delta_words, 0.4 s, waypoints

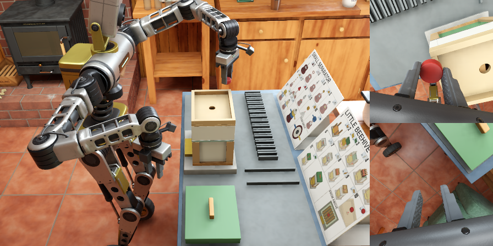R -125 823 811, 0 100 0, 86 0 -51, 30. L 140 748 1244, 0 100 0, -52 0 -85, 34. Base. Camera 1877, -2 61 79, 100 4 0

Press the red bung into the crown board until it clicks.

R right 0 L left 52 up 6 near 84 ccw 1 close 10 B500500500
